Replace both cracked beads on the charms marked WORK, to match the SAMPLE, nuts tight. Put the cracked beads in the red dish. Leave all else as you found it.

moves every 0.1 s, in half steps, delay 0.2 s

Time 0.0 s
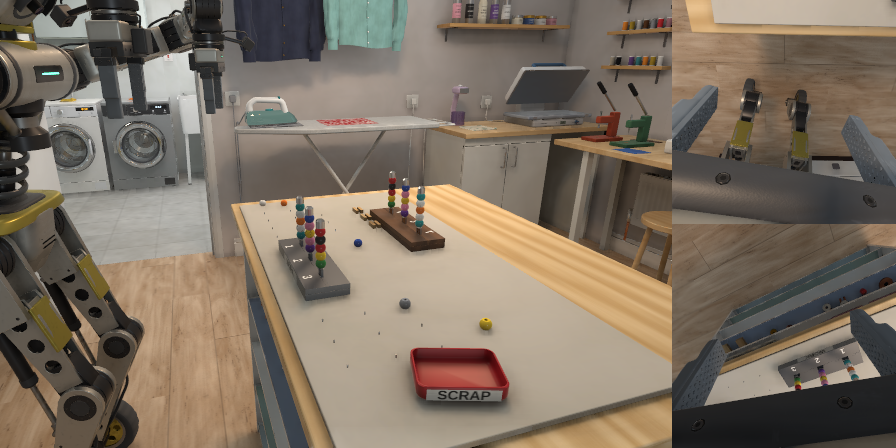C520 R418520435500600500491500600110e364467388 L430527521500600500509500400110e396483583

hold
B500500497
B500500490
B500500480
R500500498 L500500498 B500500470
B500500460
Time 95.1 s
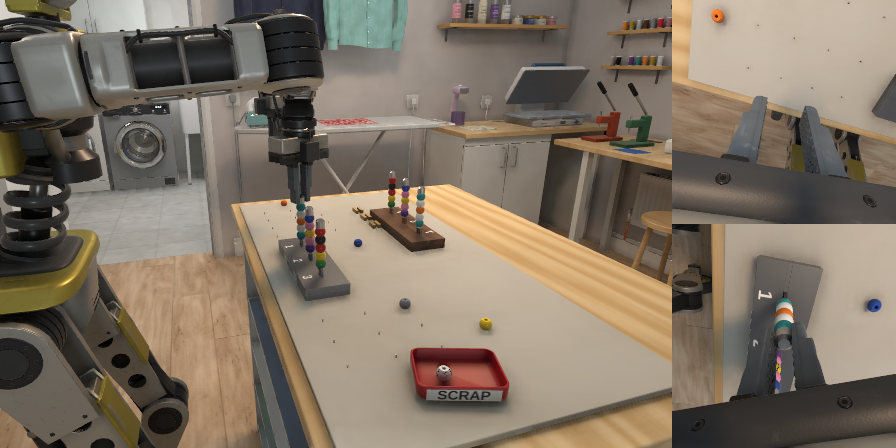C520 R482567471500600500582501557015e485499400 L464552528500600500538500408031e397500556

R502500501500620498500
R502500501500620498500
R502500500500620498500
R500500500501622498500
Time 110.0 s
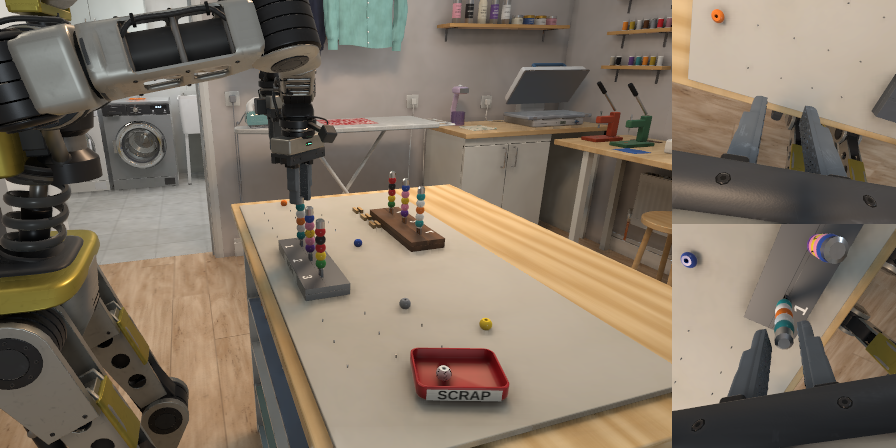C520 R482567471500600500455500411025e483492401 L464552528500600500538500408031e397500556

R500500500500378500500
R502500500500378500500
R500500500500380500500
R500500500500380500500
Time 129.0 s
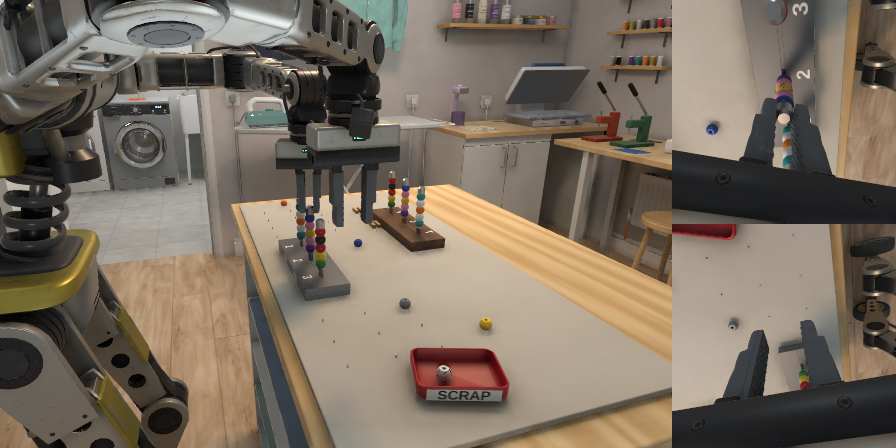C520 R505552396500600500405500470030e471486333 L487566453500600500400500492015e449505514

L500500500500496500500
hold
hold
L500498500500550500500
L500498500500600500500
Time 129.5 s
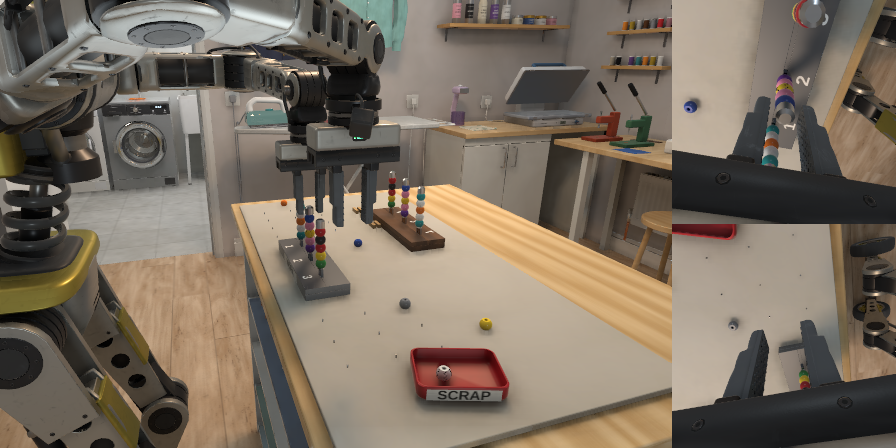C520 R505552396500600500405500470030e471486333 L487567453500600500404500470026e449505514

L500500500500620500500
L500500500500620500500
L500500500500620500500e500496502
L500500498500620500500
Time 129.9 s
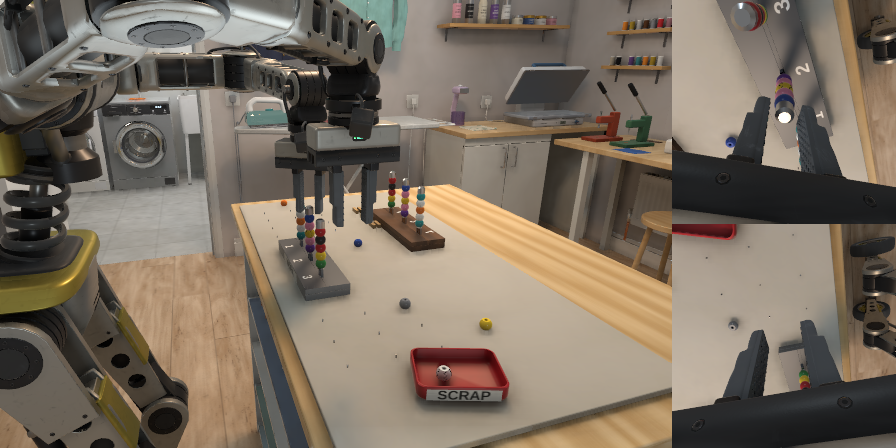C520 R505552396500600500405500470030e471486333 L487567453500600500407500538026e449505514

L500500498500620500500
L500500500500620500500
L500500502498622500500
L500500502498622500500
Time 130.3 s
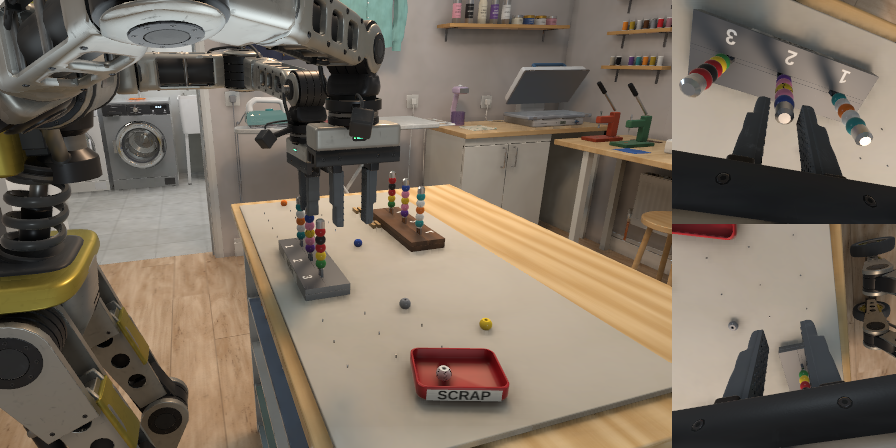C520 R505552396500600500405500470030e471486333 L487567453500600500471500596026e449505514

L500500500500620500500
L500500498500620500500
L500500498500622500500
L500500500498622500500
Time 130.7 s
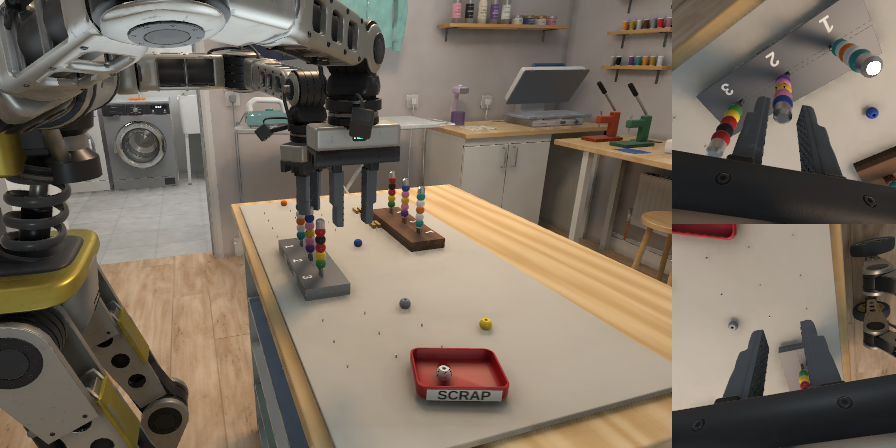C520 R505552396500600500405500470030e471486333 L487567453500600500556500583026e449506514

L500500500498620500500
L502500501500620500500
L502500500500620500500
L500500500500620500500
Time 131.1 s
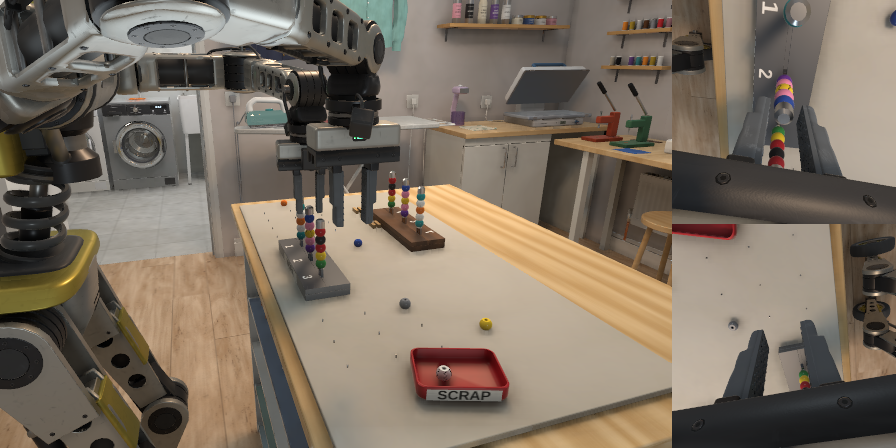C520 R505552396500600500405500470030e471486333 L487567453500600500600500508026e449506514

L500500500500620500500
L500500500500622500500
L500500500500622500500
L500500500498620500500
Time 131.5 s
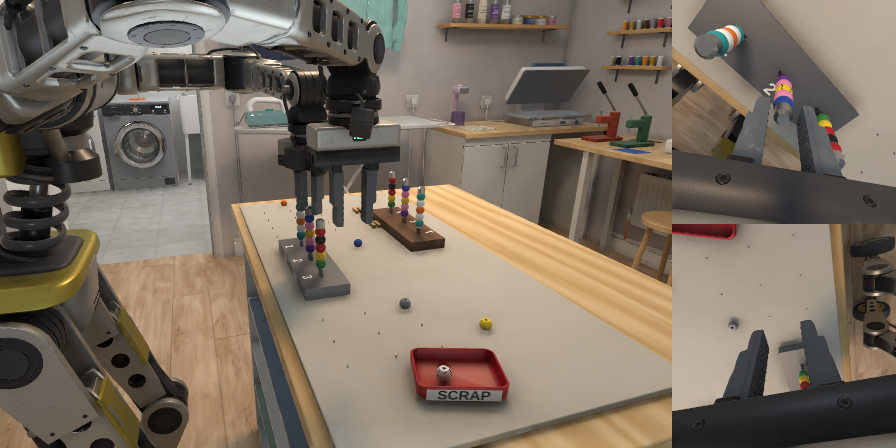C520 R505552396500600500405500470030e471486333 L488567453500600500569500428026e449506514

L500500500498620500500
L500500500500620500500
L500500500500622500500
L500500500500614500475
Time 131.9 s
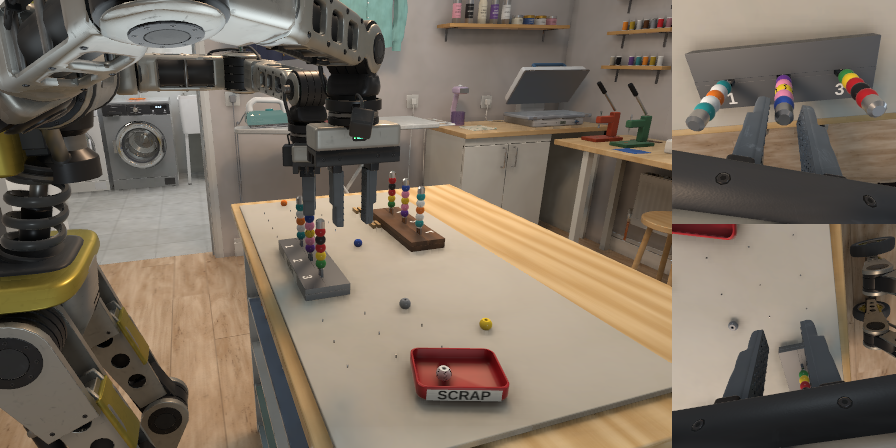C520 R505552396500600500405500470030e471486333 L487567453500600499487499401026e449506514

L500500500500572500500
hold
hold
hold
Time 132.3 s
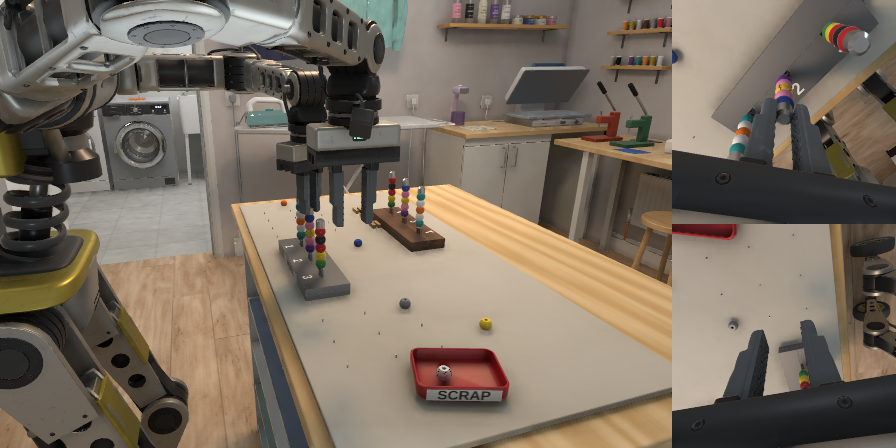C520 R505552396500600500405500470030e471486333 L487567453500600500430500429015e449506514

hold
L500500500500450500500
L500500500500402500500e502492500
L500500500500382500500
L500500500500380500500
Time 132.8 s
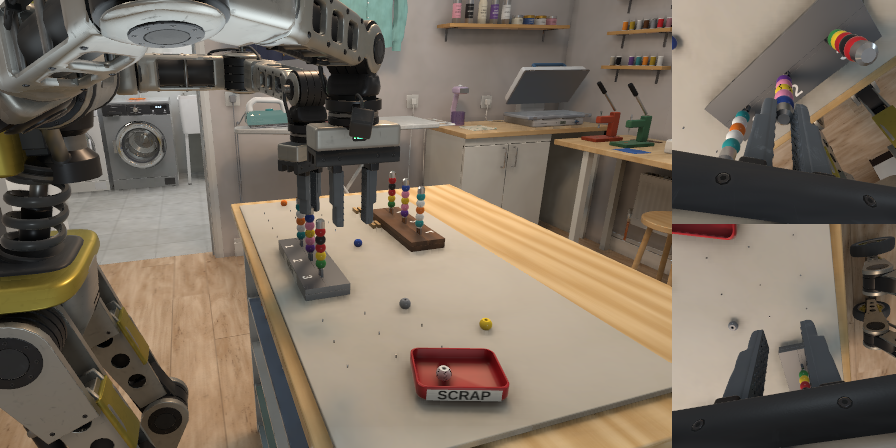C520 R505552396500600500405500470030e471486333 L488567453500600500449500414015e449506514

L500500500500378500500
L500500500500380500500
L500500500500380500500
L500500500500378500500
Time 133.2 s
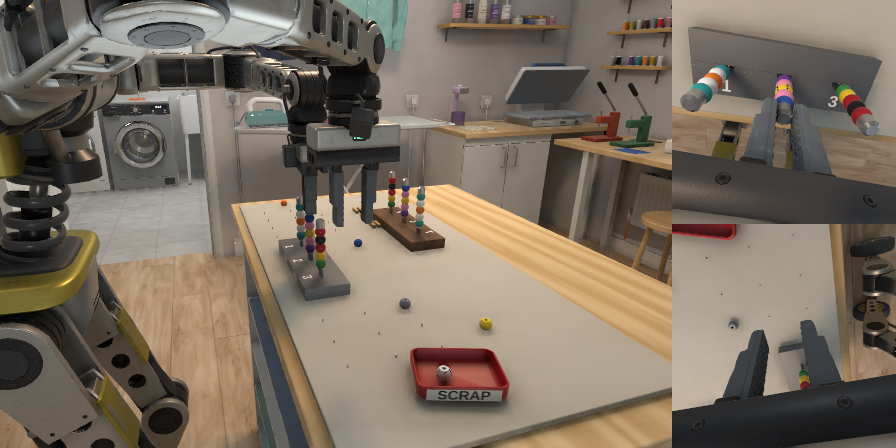C520 R505552396500600500405500470030e471486333 L487567453500600500534500406015e449505514

L500500500500378500500
L500500500500380500500
L500500500500380500500
L500500500500380500500
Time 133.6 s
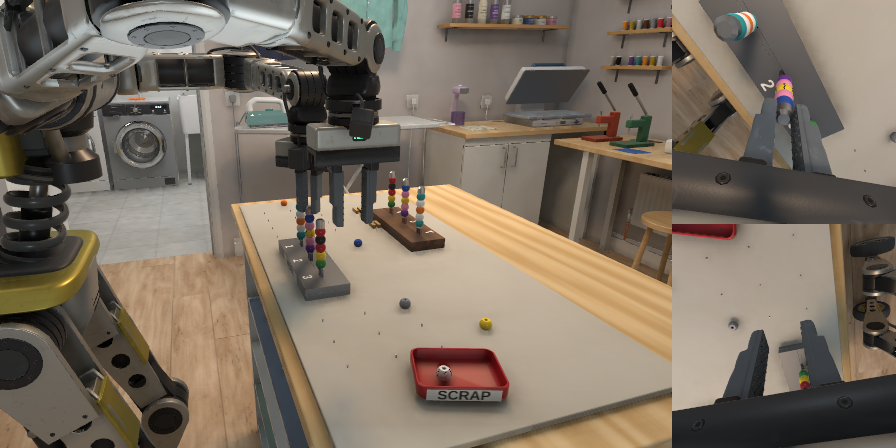C520 R505552396500600500405500470030e471486333 L487567453500600500595500467015e449505514

L500500500502378500500
L500502500502378500500
L500502500502380500500
L500502500500380500500
